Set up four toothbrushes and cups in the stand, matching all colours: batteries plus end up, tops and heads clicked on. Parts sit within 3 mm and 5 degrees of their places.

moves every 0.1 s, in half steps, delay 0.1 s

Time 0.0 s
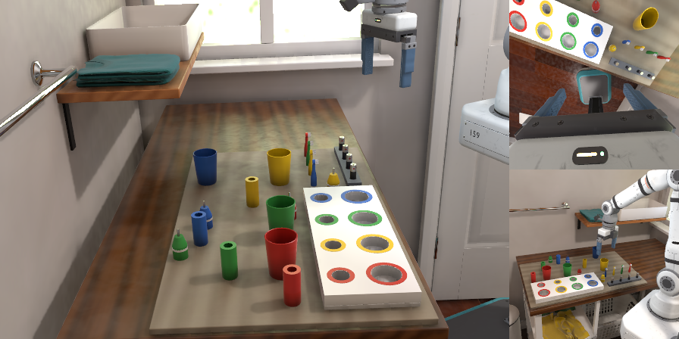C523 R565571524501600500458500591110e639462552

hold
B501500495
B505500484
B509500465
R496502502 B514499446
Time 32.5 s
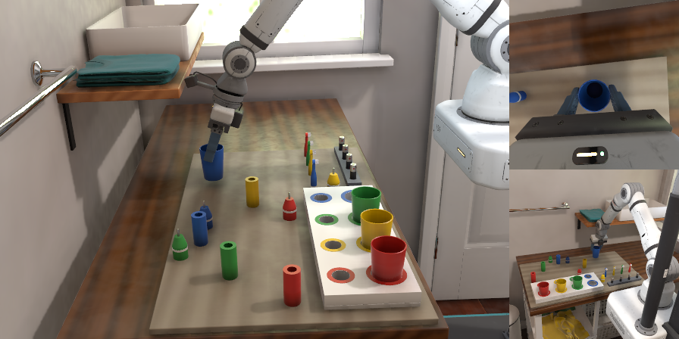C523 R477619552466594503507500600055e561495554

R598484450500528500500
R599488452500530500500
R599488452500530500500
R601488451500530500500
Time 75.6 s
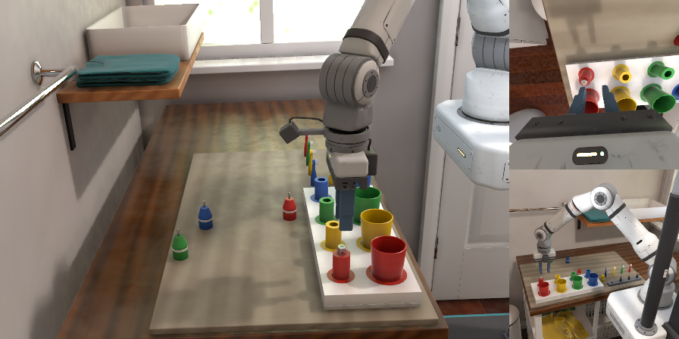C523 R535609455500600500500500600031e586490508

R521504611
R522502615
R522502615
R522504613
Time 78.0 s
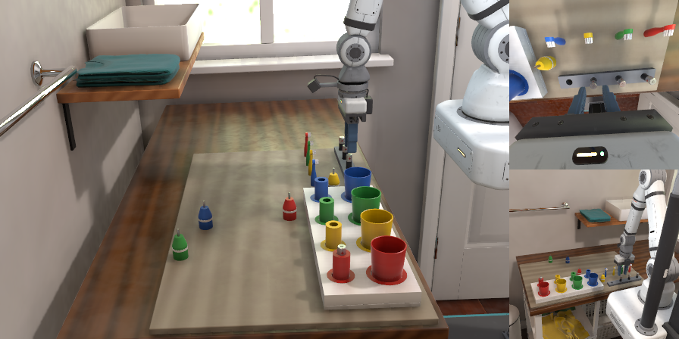C523 R555622561500600500500500600031e585475560

R498512501
R498524501
R500526500
R500522500500500500469
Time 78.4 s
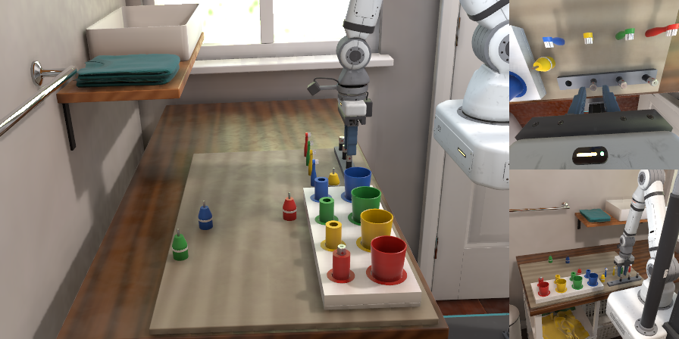C523 R555625561500600500500500600031e581477560

R502514499
hold
hold
hold
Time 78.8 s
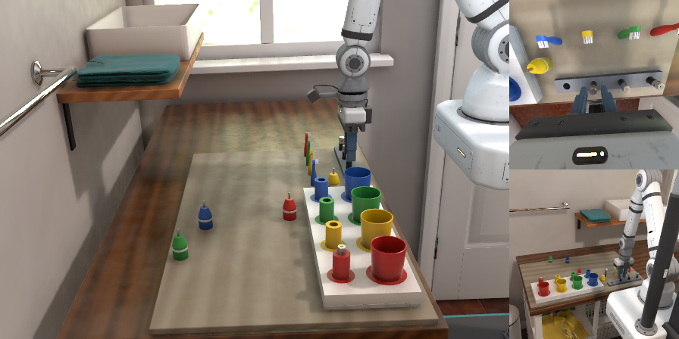C523 R555627561500600500500500600021e579479560

R500500500
hold
hold
R500484500
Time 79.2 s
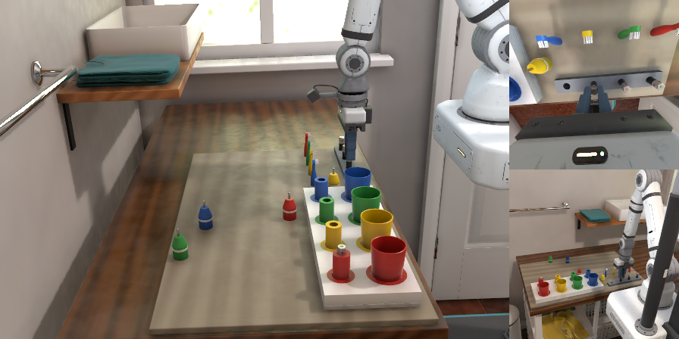C523 R555627561500600500500500600013e579479560

R500466500
R499440492
R496424482
R490422463
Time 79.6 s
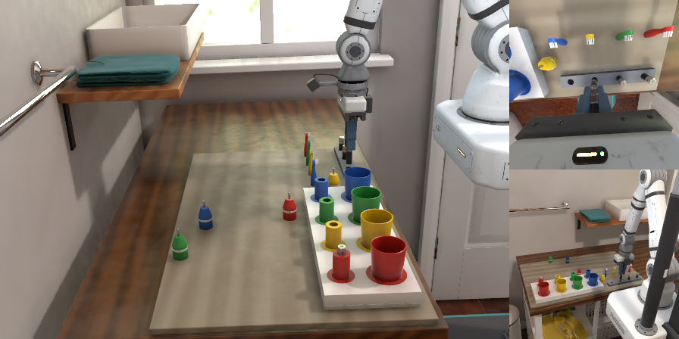C523 R555619560500600500500500600013e586474560

R484432444
R476448421
R474464407
R473480398
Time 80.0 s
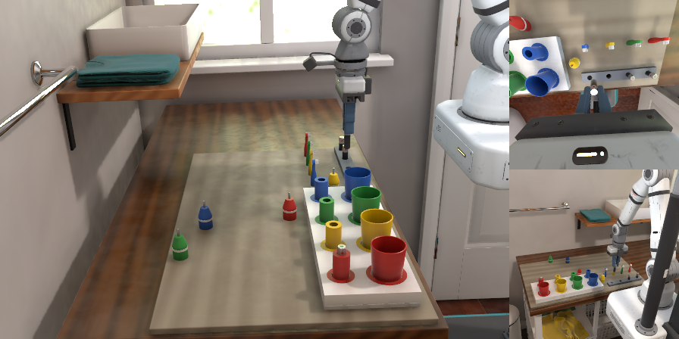C523 R551605545500600501500499600013e600468552

R471490395
R468498394
R468500394
R469500396
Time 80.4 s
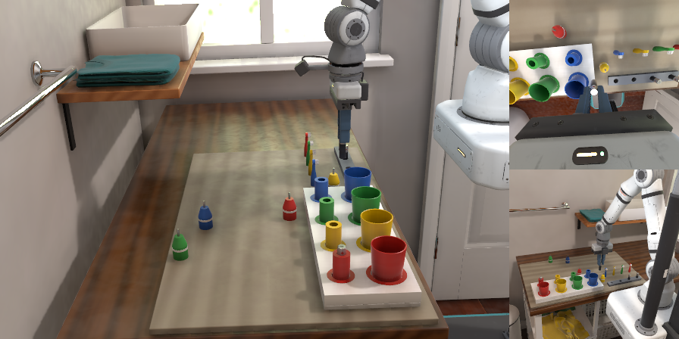C523 R544604523500600501500499600013e597470542

R471500395
R471500395
R468500394
R468500394
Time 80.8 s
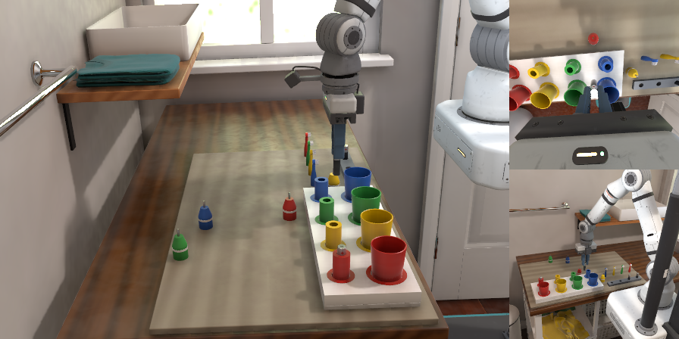C523 R538603501500600501500499600013e592475532

R471500395
R471500395
R471500399
R474506411
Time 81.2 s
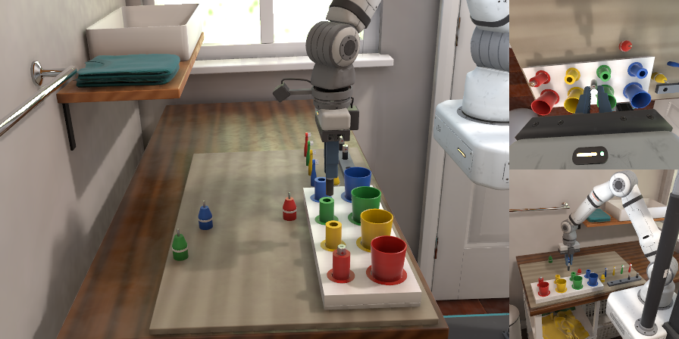C523 R532603479500600501500499600013e587482520

R478512426
R489516455
R496518480
R498512496
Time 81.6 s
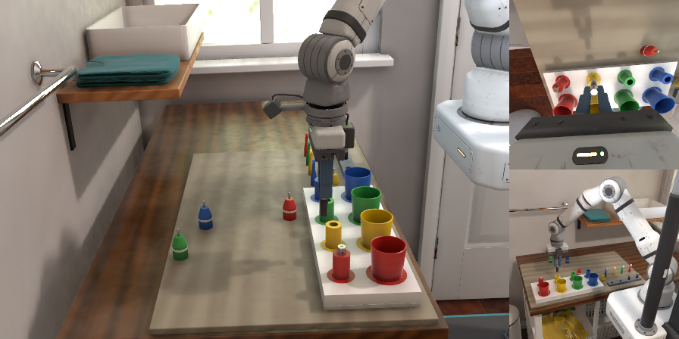C523 R529607468500600501500499600013e584487514

hold
hold
hold
hold
R509500500
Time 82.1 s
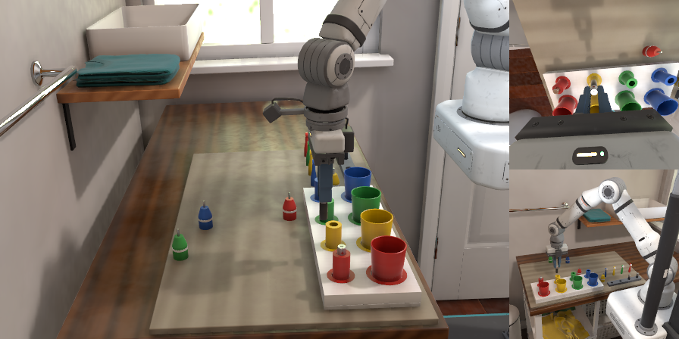C523 R529607468500600500500500600013e583488514

R517504499
R522504499
R520506500
R513508501
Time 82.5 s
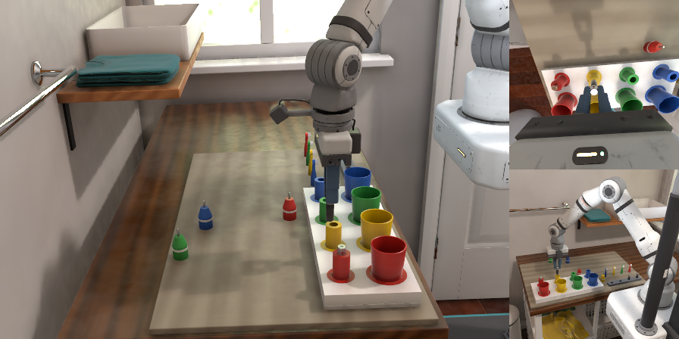C523 R532608468500600500500500600013e584487514

R507510501
R502514499
R500518500
hold
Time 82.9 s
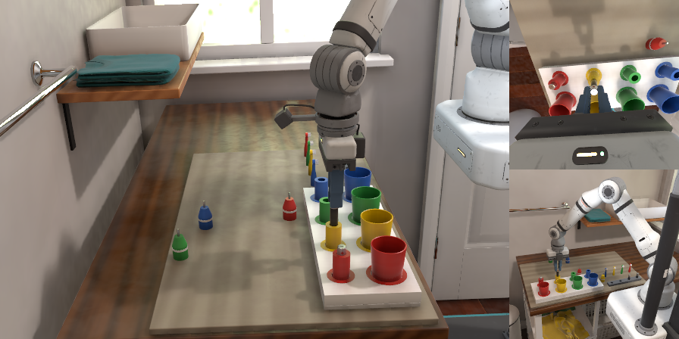C523 R534611468500600500500500600013e584488513

R500504500
hold
hold
R500508500
R500518500
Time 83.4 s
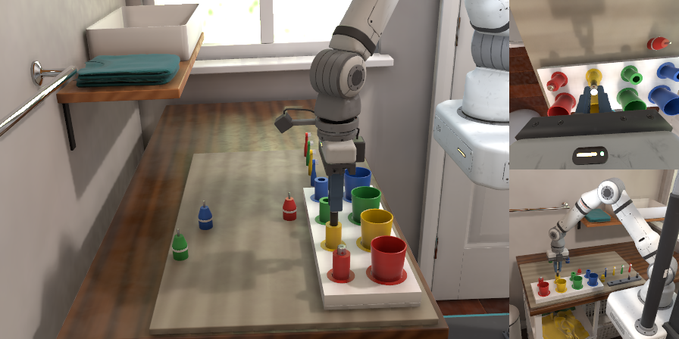C523 R534612468500600500500500600013e584488512

R500526500
R500528500
R501526502
R500520500
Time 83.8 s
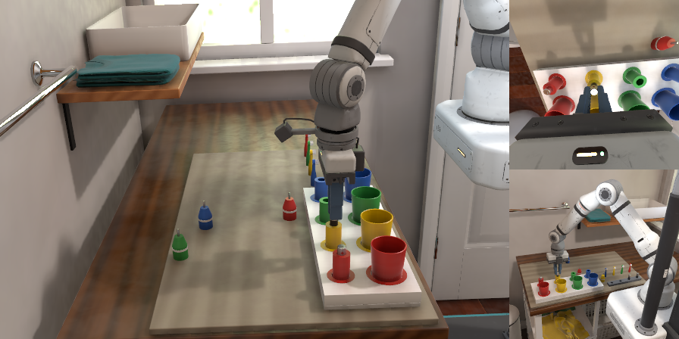C523 R534617468500600500500500600013e582491510

R500510500
R500504500
hold
hold
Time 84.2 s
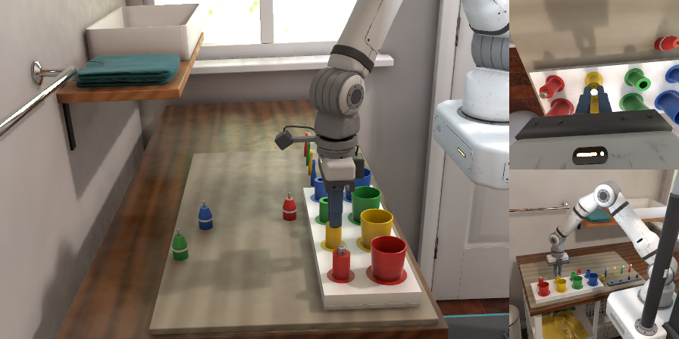C523 R534619468500600500500500600013e581492510

R500500500500500500515
hold
hold
hold
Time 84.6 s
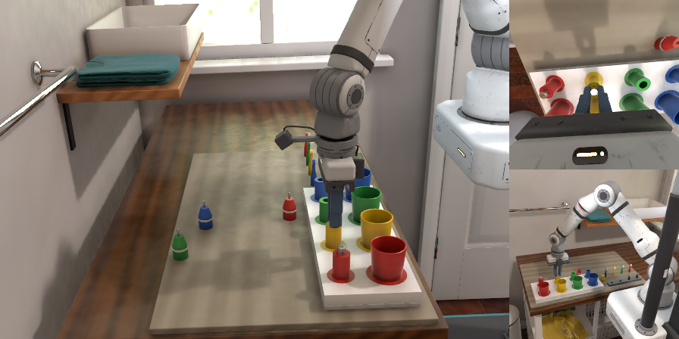C523 R534619468500600500500500600017e581492510

hold
hold
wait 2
R501482502
R502464505
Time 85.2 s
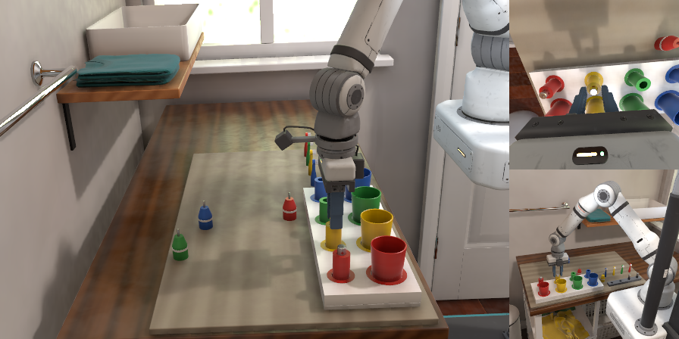C523 R534619468500600500500500600028e581491510

R505440522
R509430540500500500503
R513448569
R519480592
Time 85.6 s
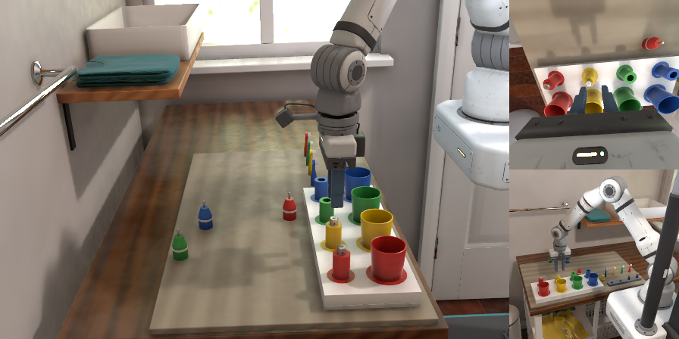C523 R535607474500600500500500600028e587482519

R521504607500500500500
R523512610
R523516612
R523516612
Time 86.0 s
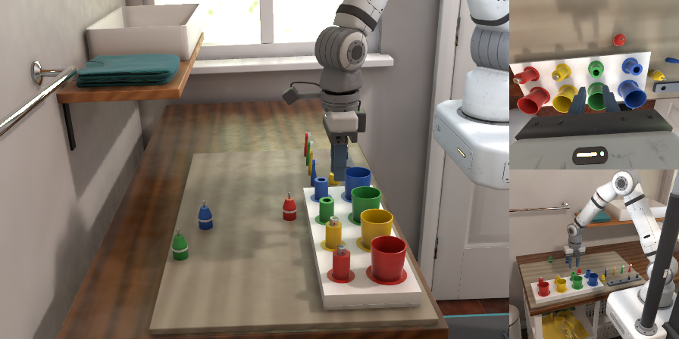C523 R539608496500600499500501600031e590477530

R524516614
R524516614
R522516613
R522516613
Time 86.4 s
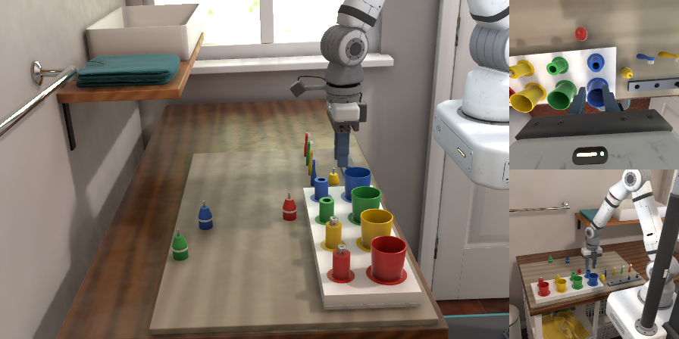C523 R544611520500600499500501600031e590473541

R522516613
R523516612
R523518612
R524516614
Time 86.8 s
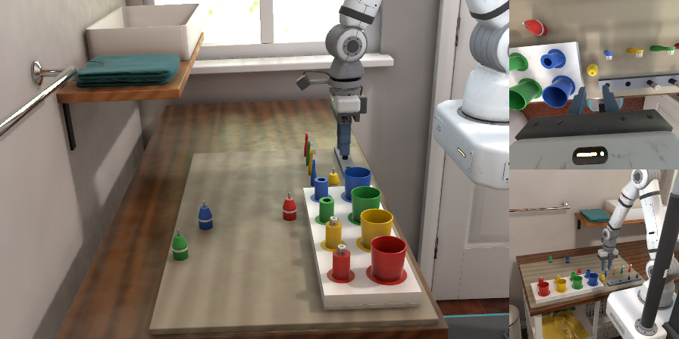C523 R549614543500600499500501600031e590472552

R522516615
R521516611
R519518601
R516518585
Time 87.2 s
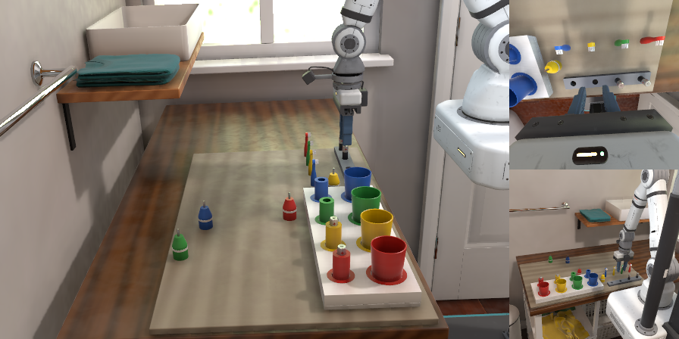C523 R553618566500600499500501600031e589473564

R511518554
R506518528
hold
R499504503
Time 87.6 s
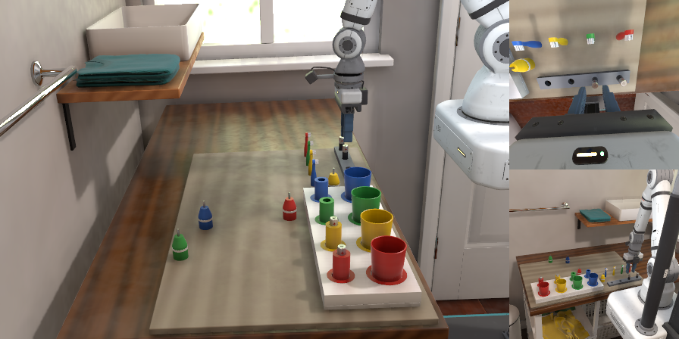C523 R555622576500600499500501600031e586475570

hold
R500500500
hold
hold
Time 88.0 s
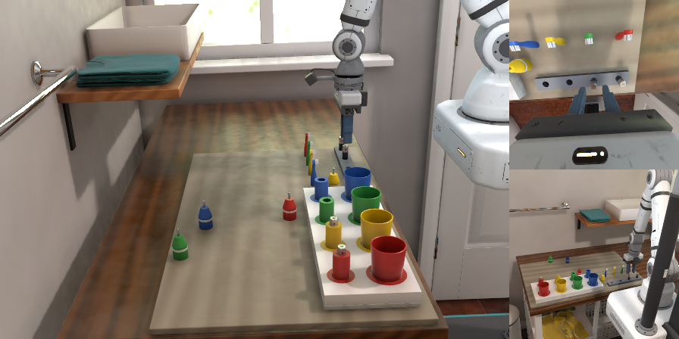C523 R555622576500600500500500600031e586475569

R500512500
R500524500
R500528500
R500522500500500500469
R500512500
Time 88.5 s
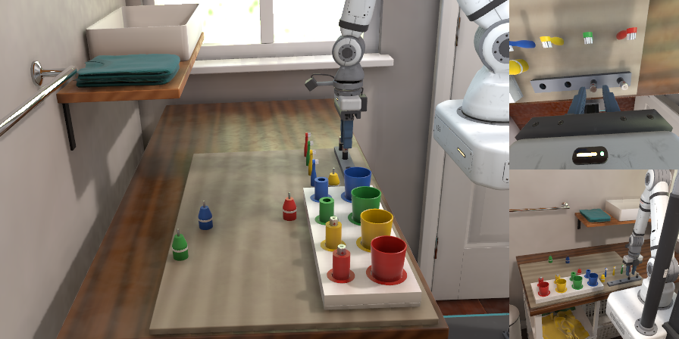C523 R555626576500600500500500600031e581478571

R500506500
hold
hold
hold
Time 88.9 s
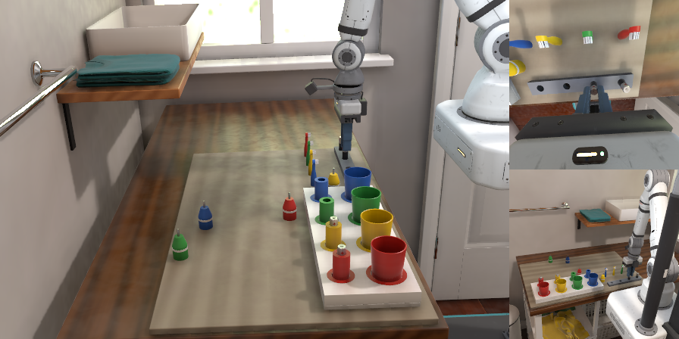C523 R555627576500600500500500600013e580479571

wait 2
R500486500
R499468498
R497446488
R493434470
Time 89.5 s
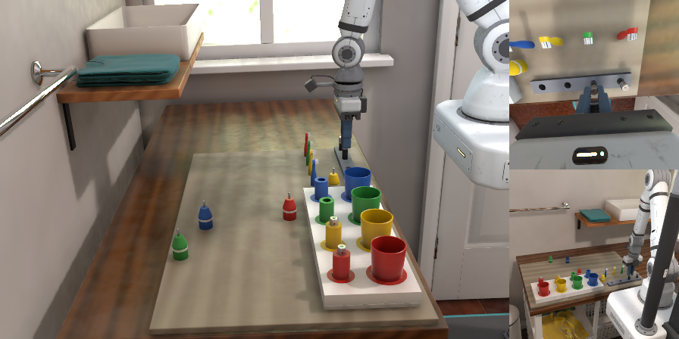C523 R555623576500600500500500600013e586475569

R484438444
R476450421
R470464408
R467474401
